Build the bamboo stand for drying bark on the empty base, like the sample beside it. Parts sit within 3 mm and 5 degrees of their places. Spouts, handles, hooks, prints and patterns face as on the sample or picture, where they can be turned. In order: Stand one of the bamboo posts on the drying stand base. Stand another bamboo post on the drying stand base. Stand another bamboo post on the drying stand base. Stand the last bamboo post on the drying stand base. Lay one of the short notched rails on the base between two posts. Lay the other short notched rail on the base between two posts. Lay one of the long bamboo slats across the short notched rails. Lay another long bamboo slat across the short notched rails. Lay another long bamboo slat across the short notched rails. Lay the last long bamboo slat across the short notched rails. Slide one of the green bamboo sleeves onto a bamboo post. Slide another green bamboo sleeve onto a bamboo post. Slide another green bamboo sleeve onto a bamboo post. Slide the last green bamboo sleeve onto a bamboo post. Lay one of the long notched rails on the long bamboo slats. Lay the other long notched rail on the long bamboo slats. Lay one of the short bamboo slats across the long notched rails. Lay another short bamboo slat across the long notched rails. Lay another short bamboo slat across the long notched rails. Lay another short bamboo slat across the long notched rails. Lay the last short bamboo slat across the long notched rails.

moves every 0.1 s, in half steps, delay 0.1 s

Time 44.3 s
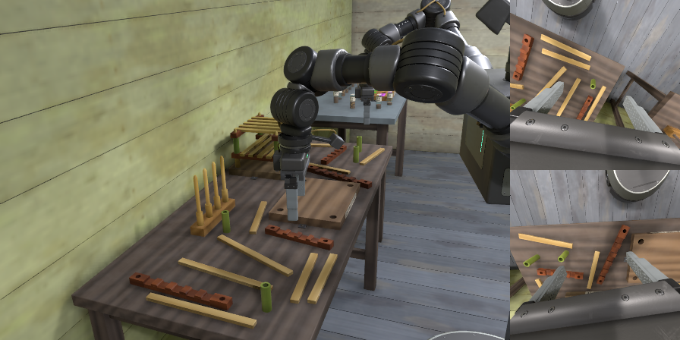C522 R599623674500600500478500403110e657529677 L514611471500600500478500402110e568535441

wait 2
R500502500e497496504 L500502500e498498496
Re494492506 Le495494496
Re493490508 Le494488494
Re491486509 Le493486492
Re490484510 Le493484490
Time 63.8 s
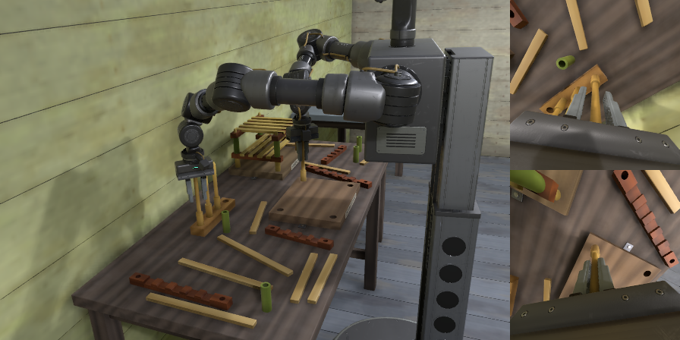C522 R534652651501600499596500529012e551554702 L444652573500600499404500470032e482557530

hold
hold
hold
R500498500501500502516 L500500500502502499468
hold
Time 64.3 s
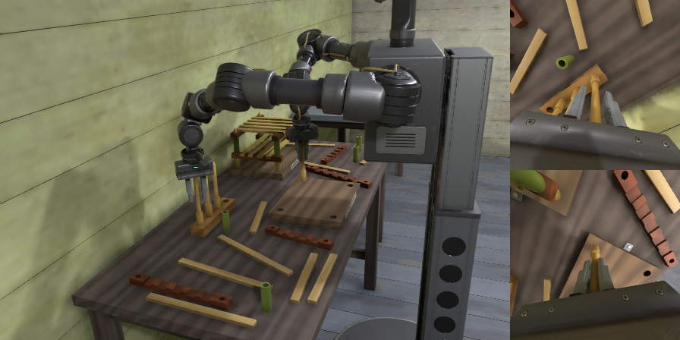C522 R534652652500600499596500529012e551554702 L444651573501600500404500471032e481557530

L500500500500500500500
hold
hold
hold
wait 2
R500476500 L502478499
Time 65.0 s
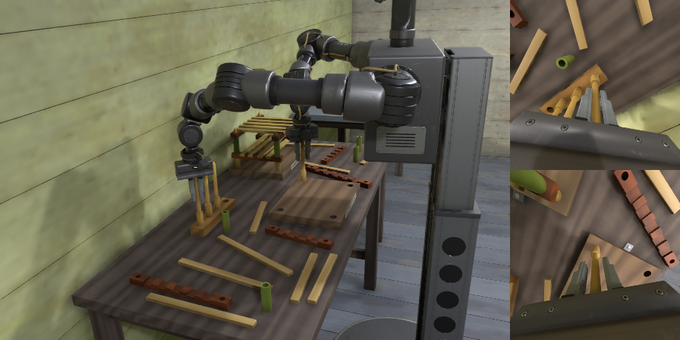C522 R534652652500600500596500529028e551554702 L444651573501600500404500471012e482557530

R500448500e509454499 L502454499500502500500
R499420498e516432500 L510430497500508500500
R502404496e524422497 L524418493500518500500
R503406493 L552424485500526500500
R501422486 L577444477499532498500
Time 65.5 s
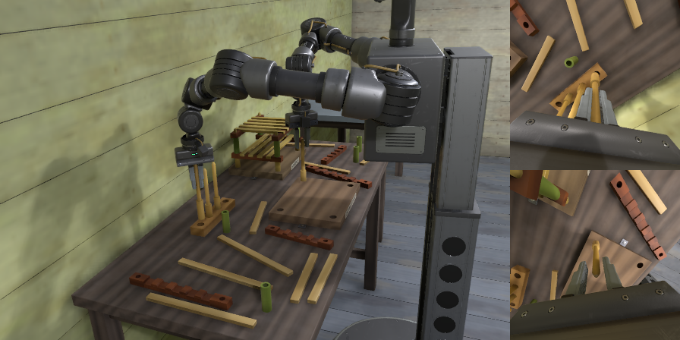C522 R534634651499600500596501529028e556537702 L447636572500600500402500479012e482543523

R498446462 L594466474499534498500e501446441
R496476439 L601484474499534498500e501462448
R495518438 L605498476501534497500e500476458
R498556450 L606506478501534497500e501484471
R499588468 L607510484499534498500
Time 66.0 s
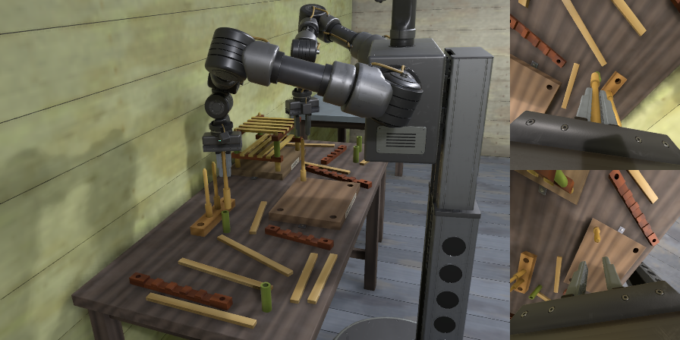C522 R534628639500600500596500529028e544534692 L473630566500600500401500511012e482533511

R501600486 L609512490500536500500
R501590495500500500500 L610514497500536500500
R499566498e480558491 L609516499499534498500
R501538497e490528495 L611516503499536498500
L607516507501534497500
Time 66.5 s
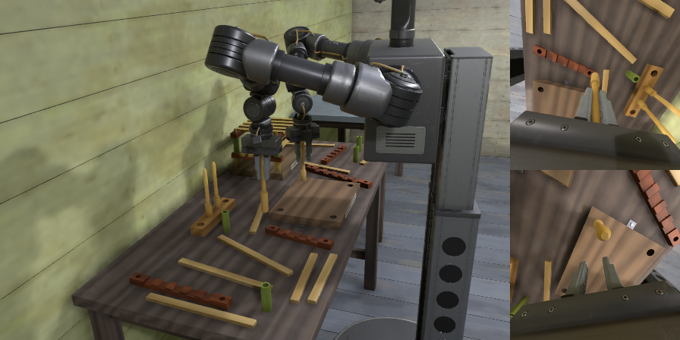C522 R534650636501600500596499529028e536552688 L502634564499600499409500542012e483533517

L606514513499534498500e517504578
L609514518499534498500e526504594
L605514523500534500500e533508601
L603516524500534500500e540514604
L603516527500534500500e553514611
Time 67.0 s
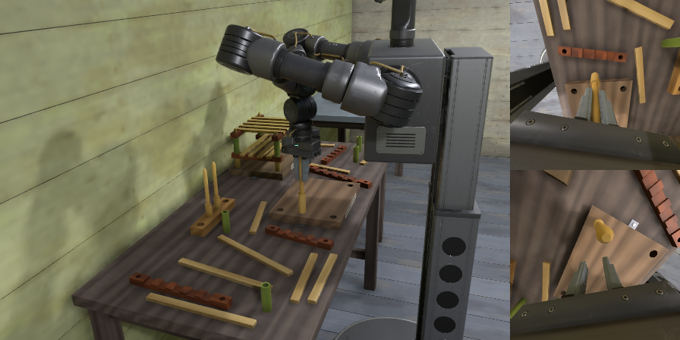C522 R534650636500600500596500529028e536551689 L531638568500600499427500569012e491536542

L595520526500532500500
L576526522502528499500
L553528515501520497500
L525518506499510498500
L505506501500504500500
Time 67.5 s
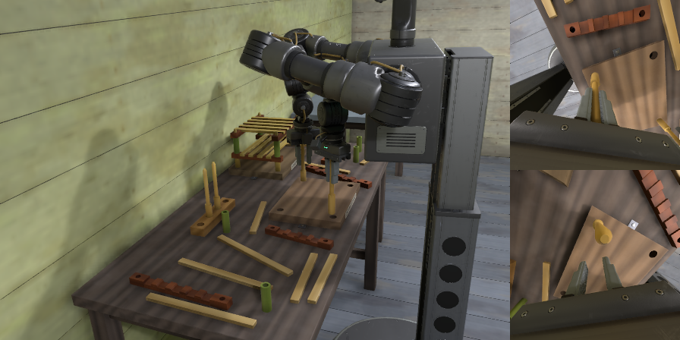C522 R534650636500600500596500529028e536551689 L551644574500600499446501584012e501542561

L500500500
L500500500
hold
L497504502
L495508503
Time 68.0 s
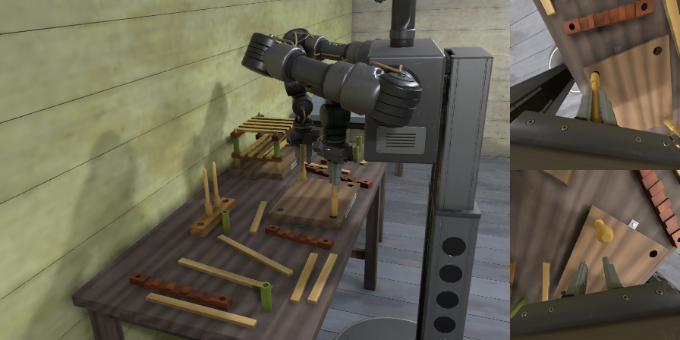C522 R534650636500600500596500529028e536551689 L551644574500600500447500585012e501543561

L497510502
L499510498
L501512497
L500514500
L500514500
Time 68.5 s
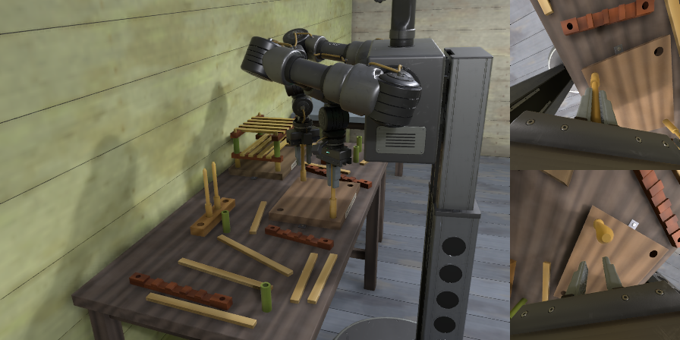C522 R534650636500600500596500529028e536551689 L551647574500600500447500585012e501545562

L500516500e493526500
Le495528499
R498500501
hold
hold
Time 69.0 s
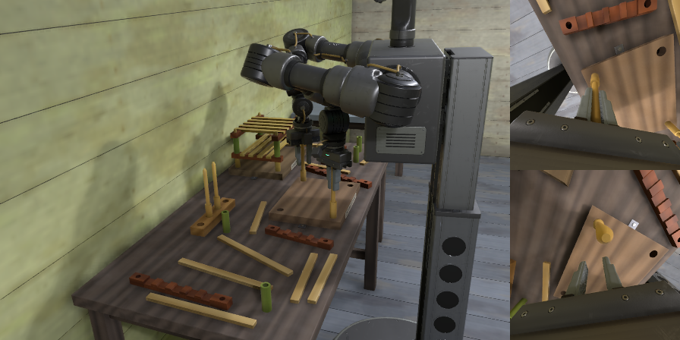C522 R534650636500600500596500529028e536552689 L551649574500600499447500585012e500549561

L500512500
L499520498
L499524498
L499522498e498532501
Le497528499
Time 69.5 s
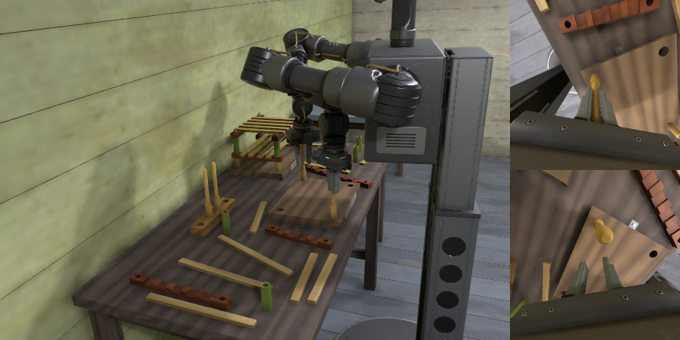C522 R534650636500600500596500529028e536552689 L551652574500600500447500585012e499553562

L499510498
hold
hold
L499504498500500500500
L499498498
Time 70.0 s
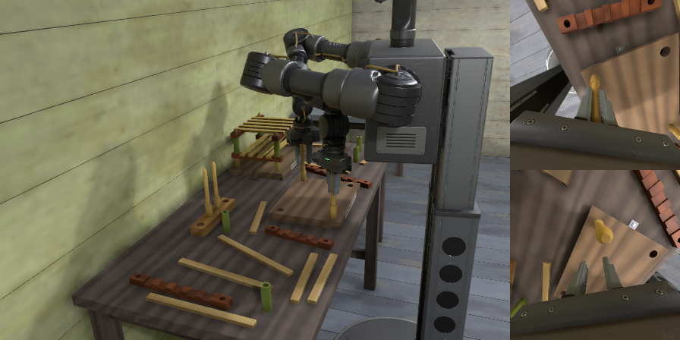C522 R534650636500600500596500529028e536552689 L551652574500600500447500585012e499554561

hold
hold
hold
L499498498501500502516
hold
hold
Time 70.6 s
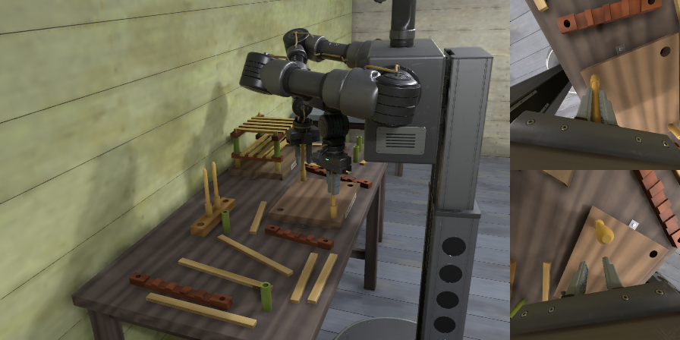C522 R534650636500600500596500529028e536551689 L551652574500600501447499585013e499554561

hold
hold
hold
hold
hold
R483484491 L502478499
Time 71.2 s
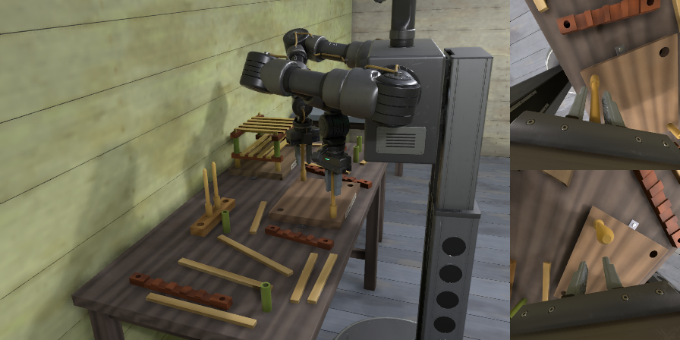C522 R534650636500600500596500529028e536551689 L550652574499600501447499585028e499554561

R464468482500500500504 L502454499
R440462471 L500428500
R423466462 L499414498
R410470459 L498412497
R407474458 L492426495
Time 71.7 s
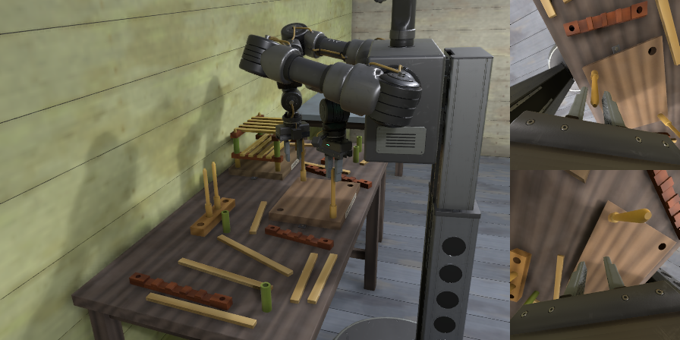C522 R520643629500600500596500529032e531544680 L550635574499600501447499585028e500536557

R407474458 L474446483
R407474458e468482440 L451464469499500498500
R406474456e470480434 L429480456
R407474454 L414490447
R408474455 L409494443e454498381
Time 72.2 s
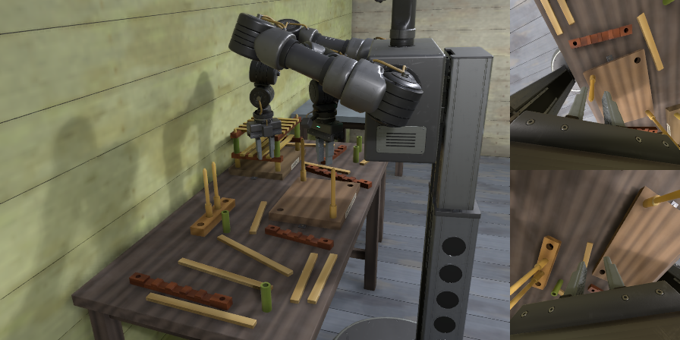C522 R495636618501600500596499529032e522540663 L539624567500600501447500585028e490529535

R407474458 L409496443
R408474460 L411496446498500501500
R407474458 L415496449
R407476458 L429496456
R413484461 L447498467
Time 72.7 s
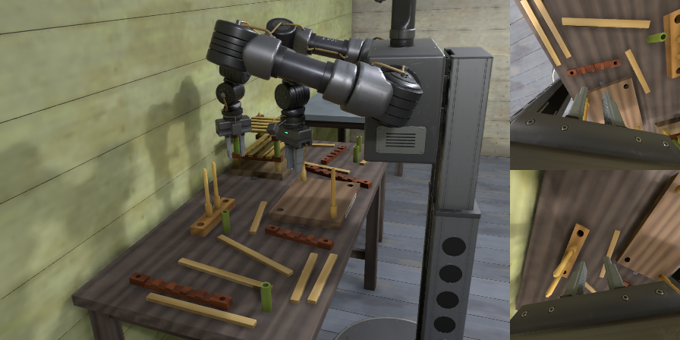C522 R470629607501600500596499529032e515540639 L515623552500600500447500585028e482530505

R432496469 L471498483
R451508481
R474508492
R493504500
hold
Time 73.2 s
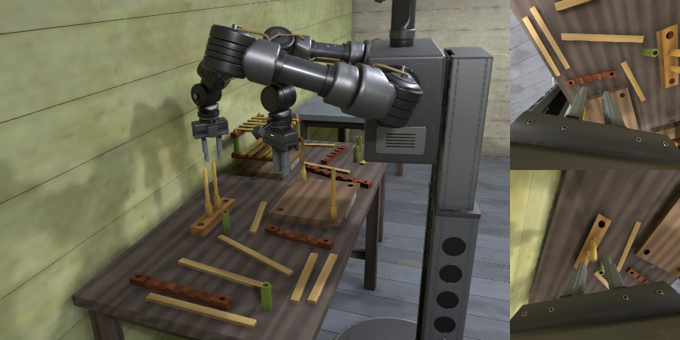C522 R456628600501600500596499529032e513545623 L510623549500600500447500585028e482531500

hold
R498516504501498502500
R496534505
R498554504 L500500500499500498500
R499564503
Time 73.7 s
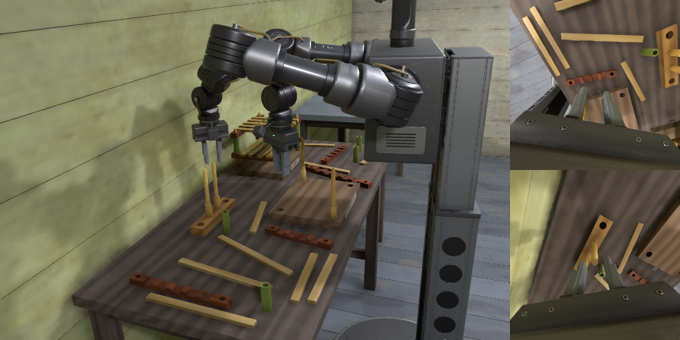C522 R456633601500600500595500530032e512549623 L510623549500600500447500585028e482531500

R500568500
R500562500
R502552499
R502538499
R500522500
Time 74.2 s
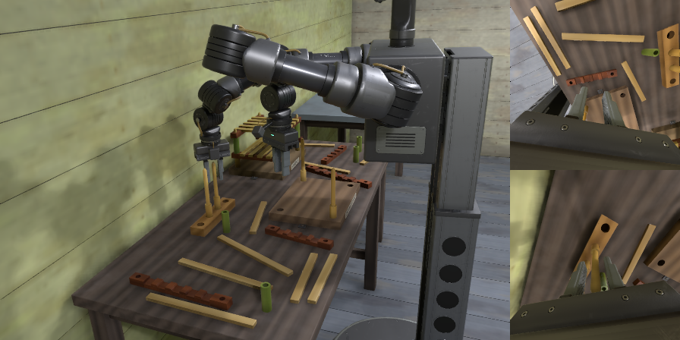C522 R456649601500600500595500530032e512560622 L510623549500600499447501585028e482531500

R500512500
hold
hold
R500500500500500500468
hold
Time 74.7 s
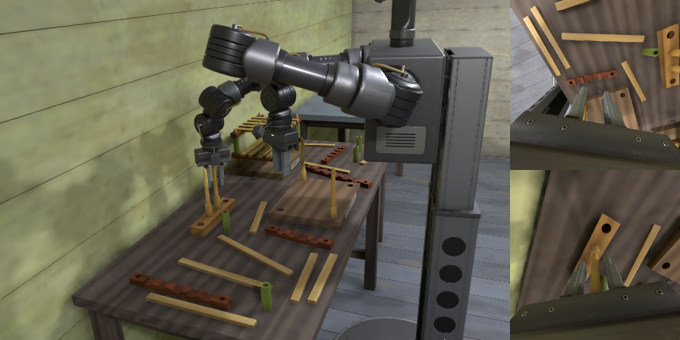C522 R456652601500600500595500530032e511561622 L510623549500600499447501585028e482531500

hold
hold
hold
hold
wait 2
R500480500
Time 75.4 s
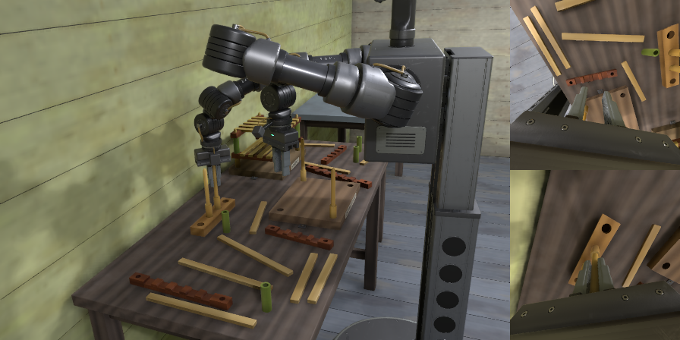C522 R456652601500600500595500530012e512561622 L510623549500600499447501585028e482531500

R503460501
R507448503
R516452504e504450533
R541466510
R566480516
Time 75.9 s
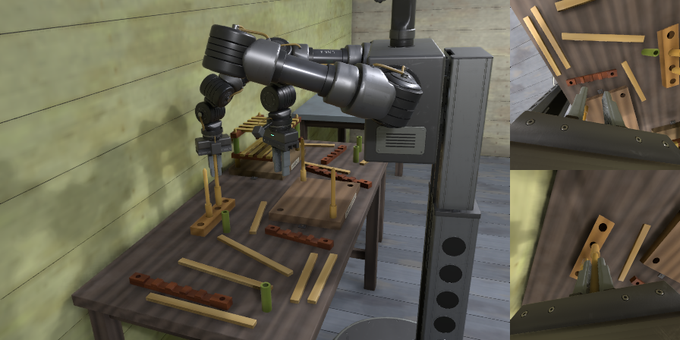C522 R460641602499600501595500530012e512550630 L510623549501600499447501585028e482531500

R585490521
R594496525
R596498524
R590500521
R575502515e517490551
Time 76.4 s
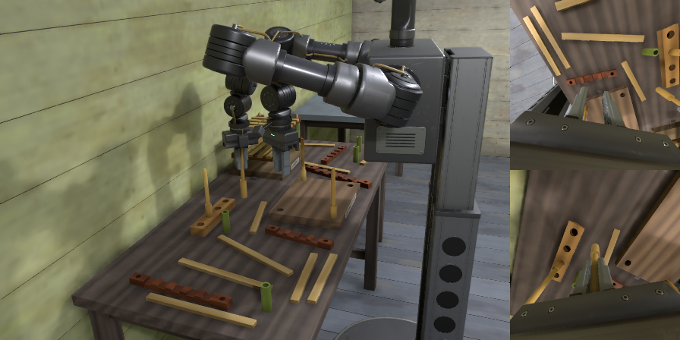C522 R484640608499600500595501530012e517546653 L510623549500600499447501585028e482531500

R557502512
R530502507
R511502503 L500500500
hold
hold
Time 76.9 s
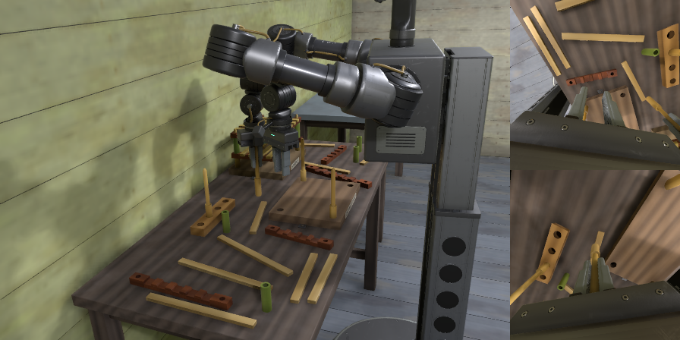C522 R491640610500600500595500530012e519545657 L510623549500600499447501585028e482531500

B499500496
B494500485
B487500468
R505498504 L505498504 B481501451
R508496504 B477501439
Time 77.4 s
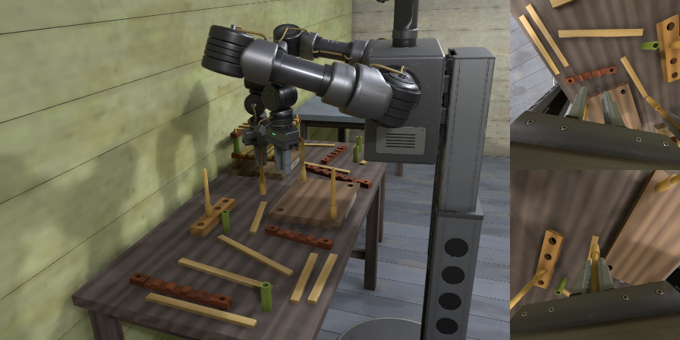C522 R500640617500600501598500522012e532545663 L513623555501600500454501589028e482531509

B475502433
B474502430
R499500499 B474502432
B476501441
B480501450
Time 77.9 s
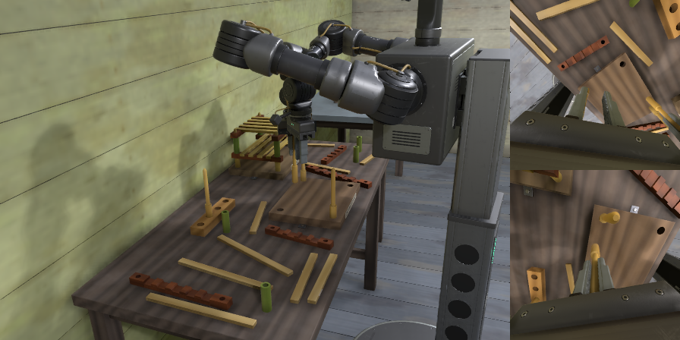C522 R531640637500600500600500497012e572545673 L529623573500600499478501597028e487531536

B486501463
B492500480
R494502498
L492502497
hold
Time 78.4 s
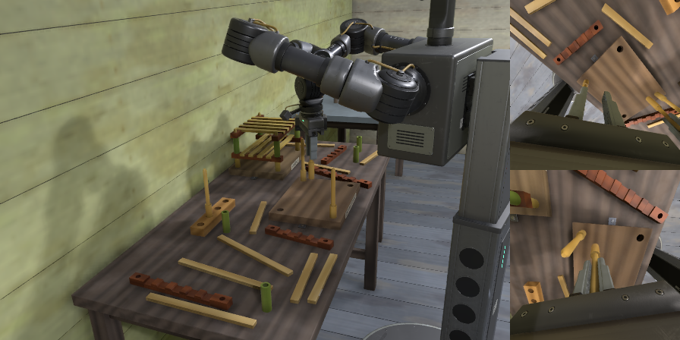C522 R540640640500600500600500490012e584545674 L534623578500600499485501599028e489531543

hold
hold
hold
hold
hold
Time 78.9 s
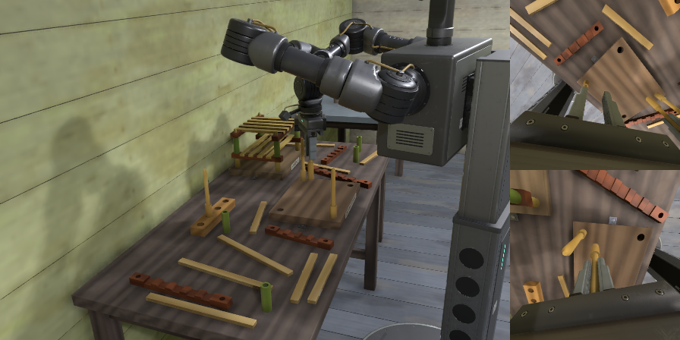C522 R540640640500600500600500490012e584545674 L534623577500600499485501599028e489531543

hold
hold
R528502495500502500500 L476502502e498486482
R556506491500506500500 L445504507500502500504e491488464
R582510485500508500500 L417504509500504500500e480498446
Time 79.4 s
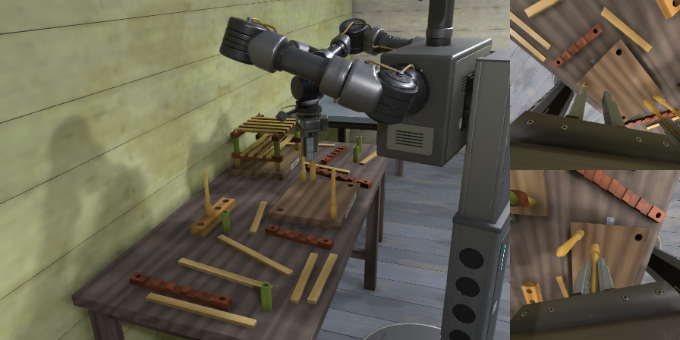C522 R546641639500600500599500488012e586545676 L528623578500600499485501599028e488529539

R599510482500510500500 L401506510500504500500
R606512480498510499500 L393508512502504501500
R604512482498510499500 L390508512502504501500
R587510486500510497500 L390506512502504501500
R567506489 L389506514502506501500e494508481
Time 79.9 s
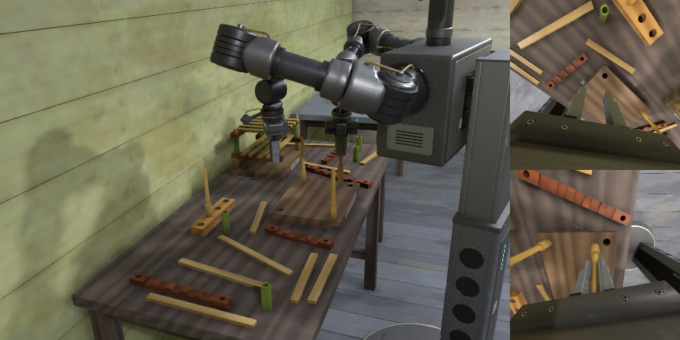C522 R572644635499600500598501479012e594548684 L500625581501600500489500599032e483534527

R536504494500504500500 L389508514
R511502498500502500500 L391508515500504503500
L392508513499504502500
L392508513502506501500
L392508513502506501500
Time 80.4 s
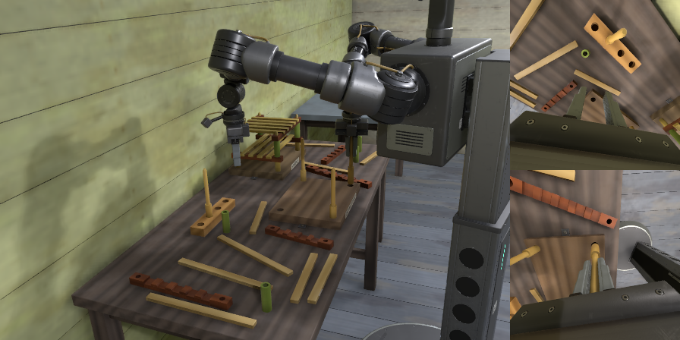C522 R576644634500600500597500477012e595548685 L471627584501600500493500600032e482537528

L396506514
L413506514500502503500
L437504512500504503500
L466502505
hold
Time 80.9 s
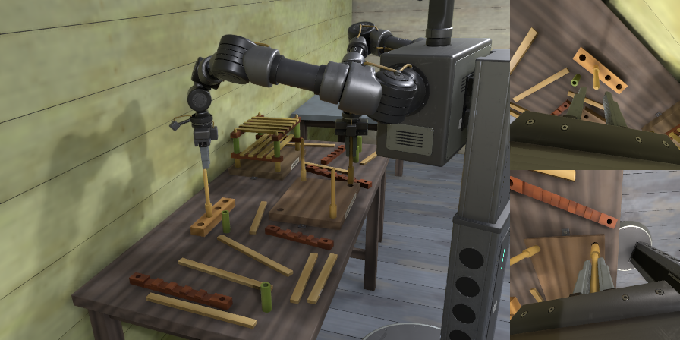C522 R576644634500600500597500477012e595548685 L451628587500600500497500600032e484541537

hold
hold
R500504500 L499516502500498500500
R500510500 L499536502
R497514500 L499554502
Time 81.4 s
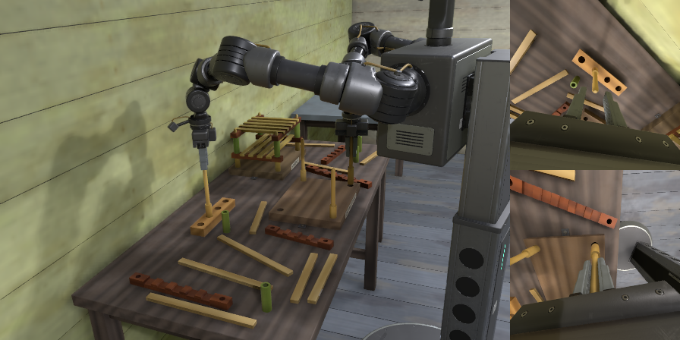C522 R576645634500600500597500477012e595549685 L450632587500600500496500600032e483543538

R497512500 L499564502
R500512500e495502496 L500568500
R501512498e497504500 L500564500500500500500
R500514500 L501550498
R500518500 L500538500
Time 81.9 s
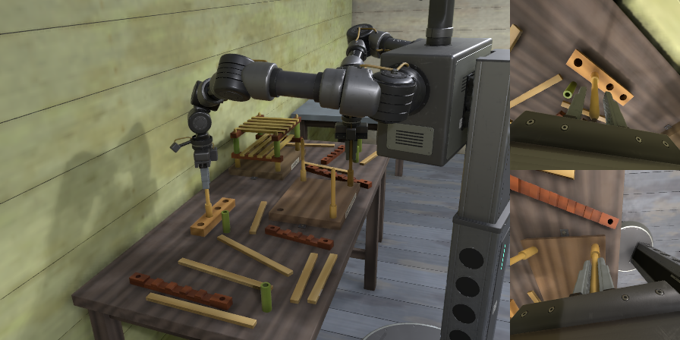C522 R576648634500600501597500478012e594551684 L450648587500600500496500600032e482554540

L499522502
L499512502
L500504500
hold
hold
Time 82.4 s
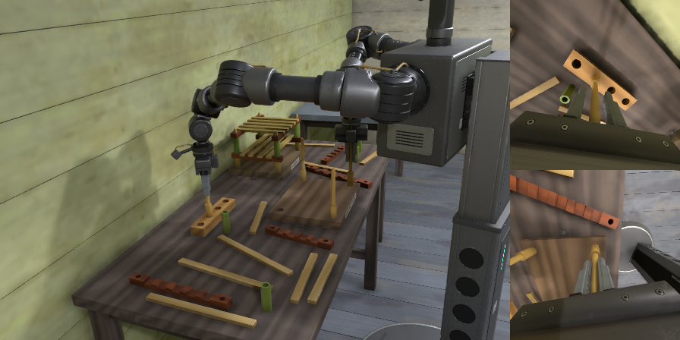C522 R576649634500600501597500478012e594552684 L450652587500600500496500600032e482556540

hold
R500514500
R500524500
R500528500
R500526500
hold
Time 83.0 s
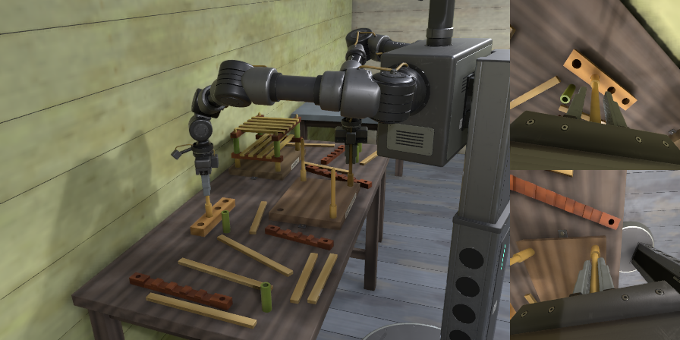C522 R576652634500600501597500478012e593555684 L450652587500600500496500600032e482556540

hold
hold
R502506501
R500500503
R500498503
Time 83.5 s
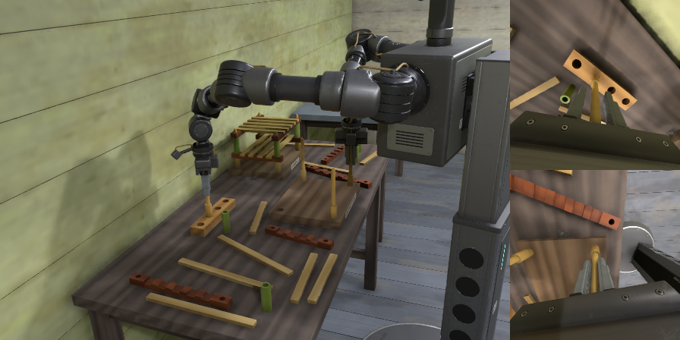C522 R576652634500600500597500478012e594555685 L450652587500600500496500600032e482556540

hold
R500498500
hold
R500498500500500500516 L500502500500500500468
hold
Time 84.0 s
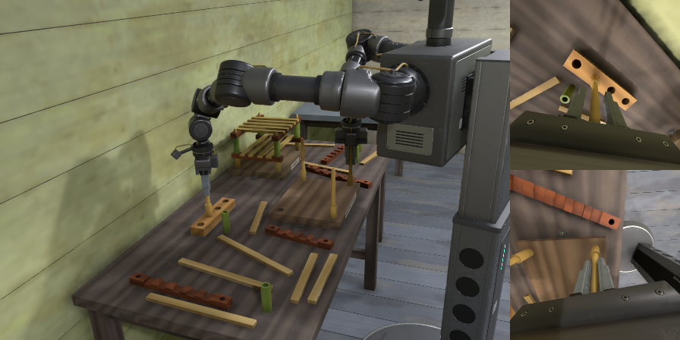C522 R576652634500600500597500478017e594555685 L450652587500600500496500600032e482556540

hold
hold
hold
hold
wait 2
R500478500 L500480500
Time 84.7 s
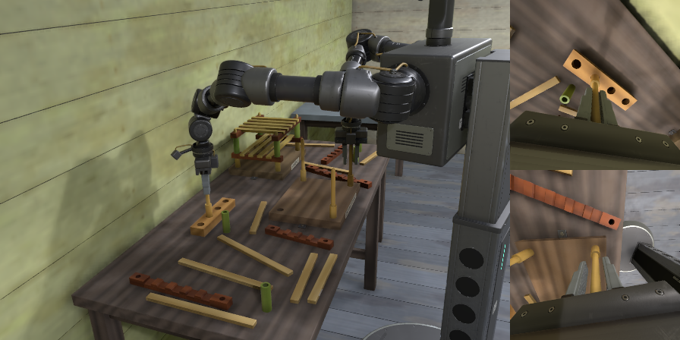C522 R576652634500600500597500478028e594555685 L450652587500600500496500600012e482556540

R500454500 L503458500
R501426498 L507440500
R501412498e517416493 L520436500
R502416501 L546448504
R501430506 L573466505
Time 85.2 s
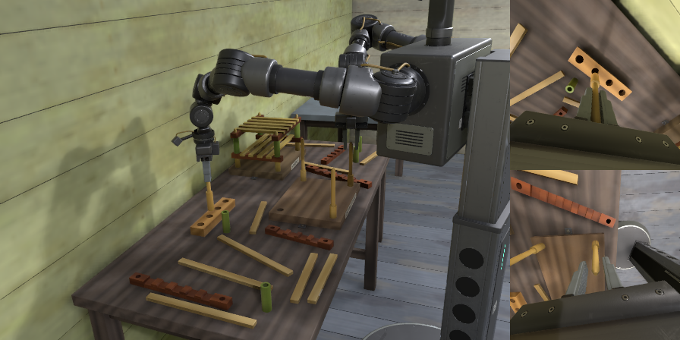C522 R576634634500600500597500478028e598538684 L455638587500600500496500600012e482547536

R500460527501502498500 L590488505
R500488552501506498520 L597502509
R502516576500508500500 L599512510
R502532593500510500500 L602518509
R504542601500510500500 L603518510
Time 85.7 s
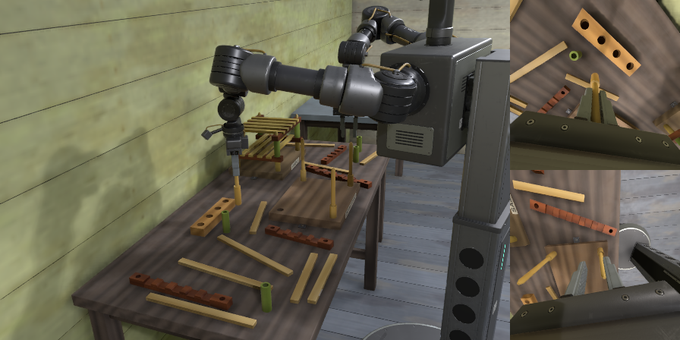C522 R576632649500600500596500472045e611538692 L480639589499600500496500600012e481546533

R502542600500510500500 L603518508
R501542597500510500500e555532530 L597518506
R500544599502512501500e550526523 L594518506
R500542599502510501500 L577516506
R501540597502510501500 L558510505
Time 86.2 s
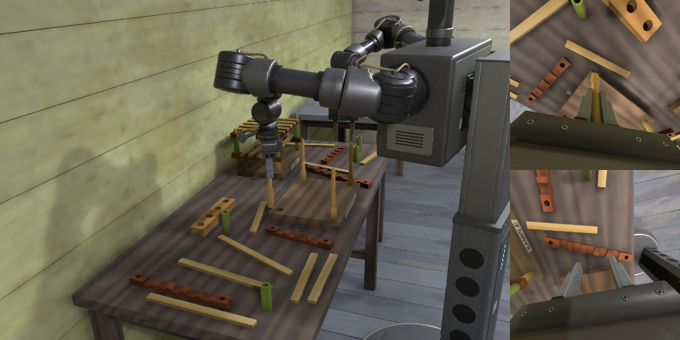C522 R577643676500600500593499463048e625547700 L505643591499600500496500600012e483550541

R501542597502510501500 L530504502
R501542597502510501500 L510502500
R500542596502510501500
R500542599502512501500
R500542599502510501500
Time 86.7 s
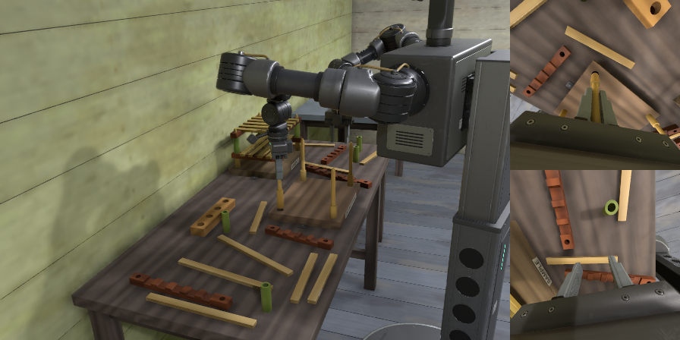C522 R577654703500600500589500454048e630556702 L509644592500600500496500600012e484550543

R500542599500510500500e484528498
R498540595500510500500e472528495
R498538592503510500500e467536491
R499532576503508500500e473544490
R499524556502506501500
